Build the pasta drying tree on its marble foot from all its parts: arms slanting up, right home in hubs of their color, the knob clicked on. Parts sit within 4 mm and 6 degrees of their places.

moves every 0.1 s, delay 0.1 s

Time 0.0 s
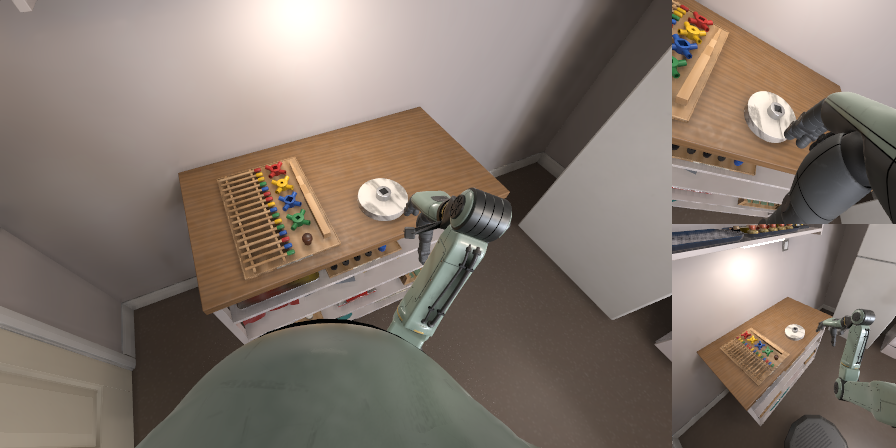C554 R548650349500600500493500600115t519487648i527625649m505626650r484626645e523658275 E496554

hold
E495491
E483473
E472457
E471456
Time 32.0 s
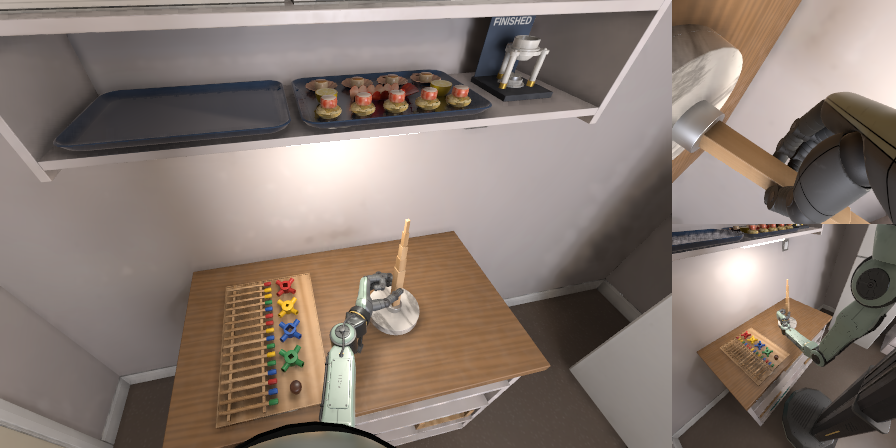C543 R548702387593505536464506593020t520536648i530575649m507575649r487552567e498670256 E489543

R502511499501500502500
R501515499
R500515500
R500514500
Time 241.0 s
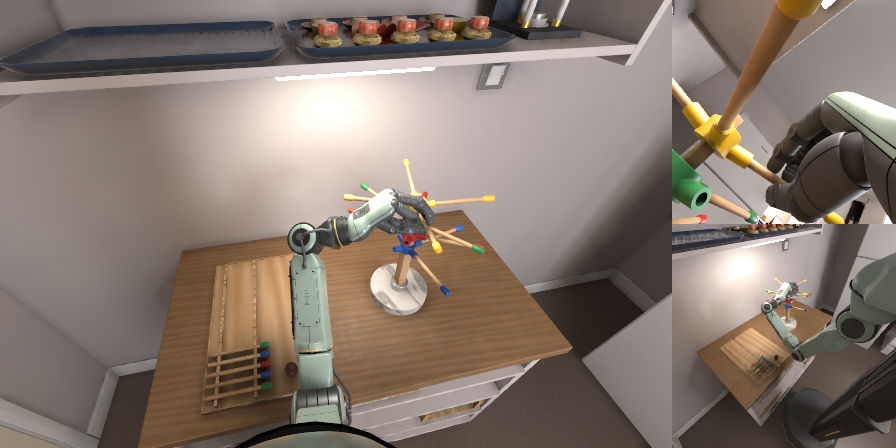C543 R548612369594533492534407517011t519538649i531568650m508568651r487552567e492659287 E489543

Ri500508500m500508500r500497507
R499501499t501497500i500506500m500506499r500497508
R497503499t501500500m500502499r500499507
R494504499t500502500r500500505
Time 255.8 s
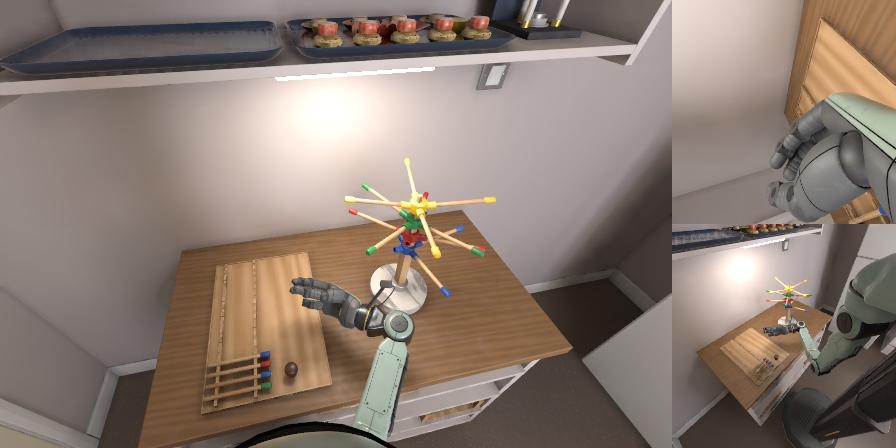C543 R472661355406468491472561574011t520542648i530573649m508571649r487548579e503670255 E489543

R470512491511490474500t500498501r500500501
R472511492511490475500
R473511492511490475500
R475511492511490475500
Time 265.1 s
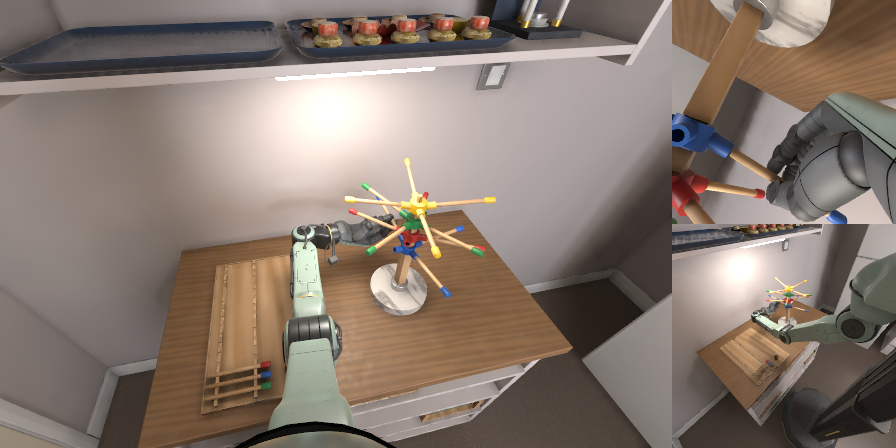C543 R540651412583447517545582536005t519541648i531565650m508566649r487552567e487641312 E489543

R502501495
hold
hold
hold
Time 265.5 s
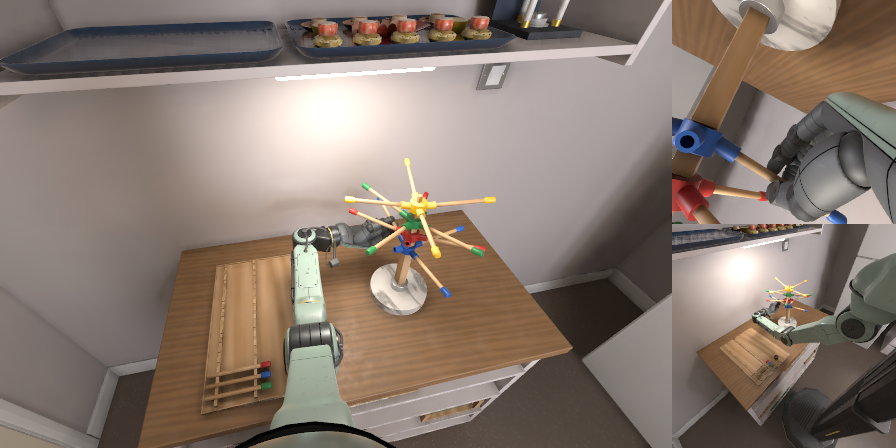C543 R540652411583447517545582536005t519541648i531565650m508566649r487552567e488642310 E489543

R500500500
R501500497
R502501493
R503502492
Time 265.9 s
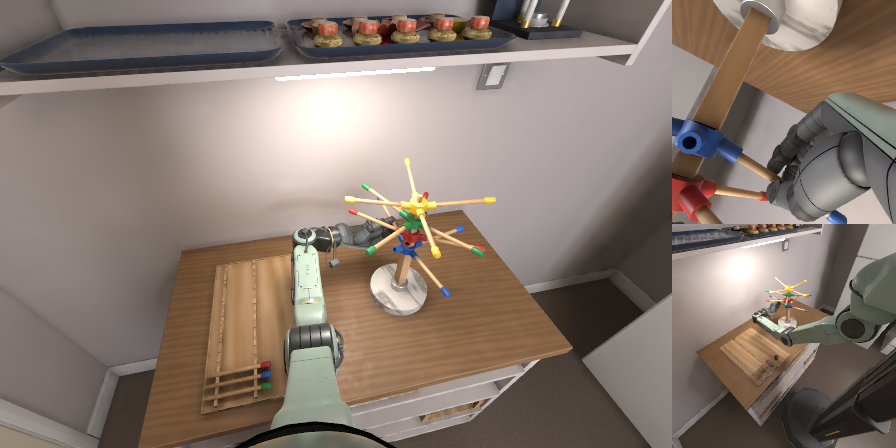C543 R541652410583447517545582536005t519541648i531565650m508566649r487552567e488643310 E489543

R503502493
R502501495
R501501496t501509498i499495499m499497499
Rt500503499i500498499m500499499
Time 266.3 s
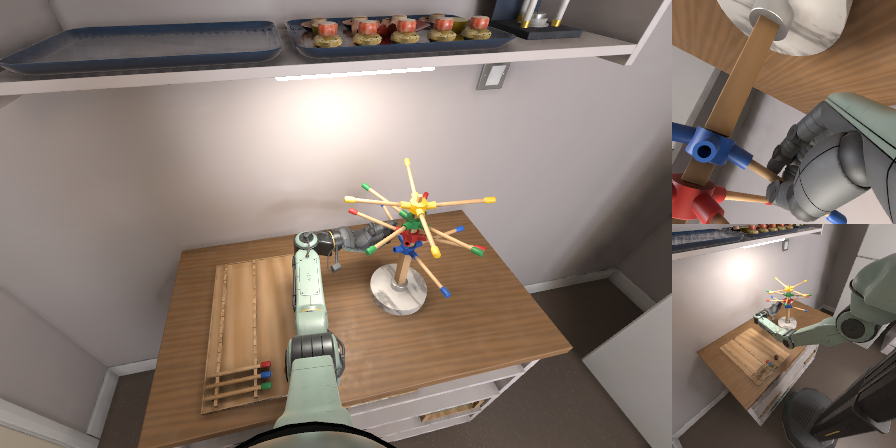C543 R542653407583447517545582536005t519541648i531565650m508566649r487552567e489647306 E489543

R500499500t500499500i500500499m501500500
Ri500501500m500501500
Ri500501500m500501500
Rt500499500i500501500m500501500
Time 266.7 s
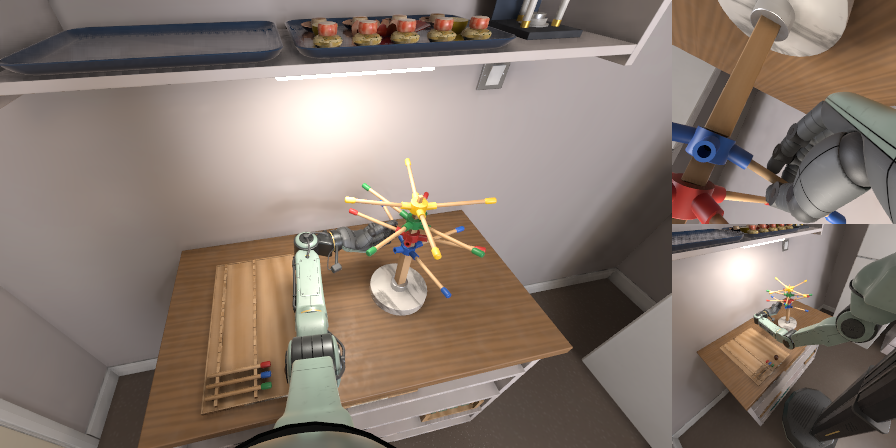C543 R542653407583447517545582536009t519539649i531567650m508568650r487552567e489646306 E489543

Rt500497500i500503500m500503500
R500500500t501493500i500509500m500508500r500499504
R499500500t501496500r500499506
R495503499t500499500r500499506
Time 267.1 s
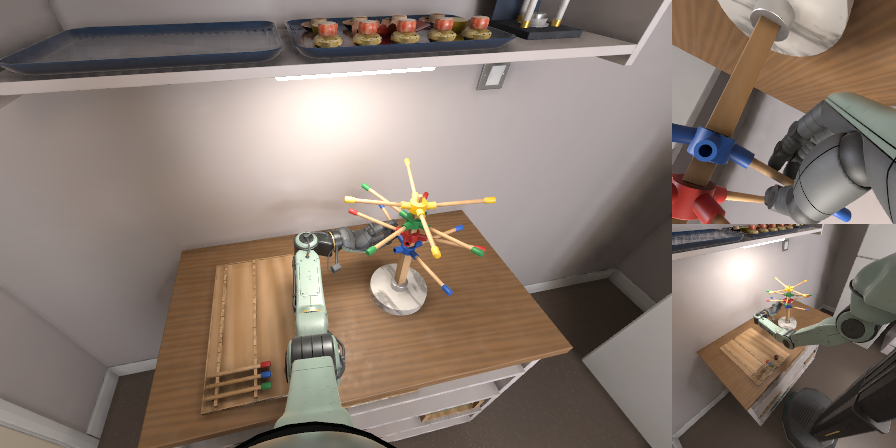C543 R542653407583447517545582536021t520534649i531574650m509574649r487551571e489646306 E489543

R489507498t500502500r500499506
R483510495501500501500r500499506
R479512492502501503500t500502500i500498500m500499500r500498505
R473514487506503508500t500502500i500499500r500499503
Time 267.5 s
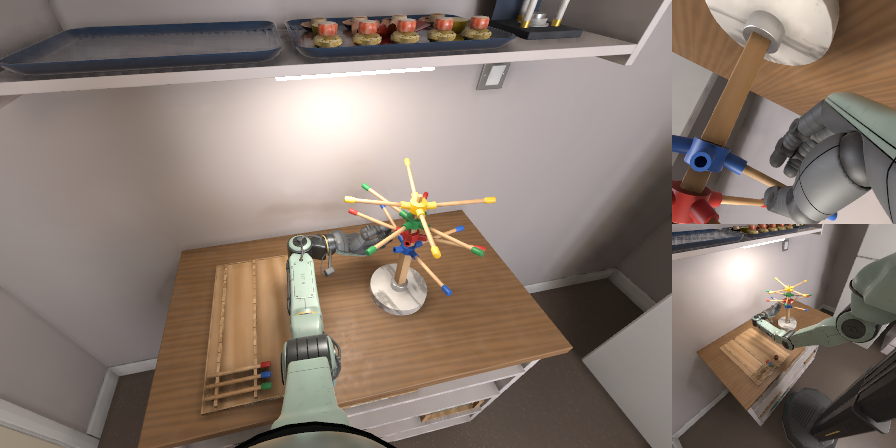C543 R536656405584448516544582537021t520536649i531576650m509576650r487549578e487647306 E489543

R468514480510505513500t500504499i500497499r500499500
R464514474512506518500t500501500i500499500r500500501
R462514471514507522500
R461513469515508523500t500503500i500499500m500498500r500501500
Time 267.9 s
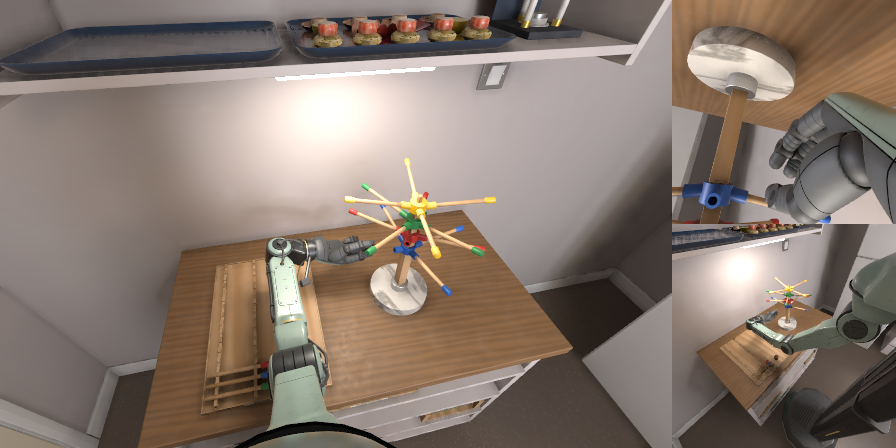C543 R522663395594467503528584547017t520538648i531574650m509575650r487548580e481649301 E489543

R461513469514508523500t500508498i499496499m499496499r500500497
R461513469514509524500t500501500i500499500m500498500r499500500
R460513468514509524500t500501500i500499500r500500501
R460512468513509524500t500496501i500501500m500501501
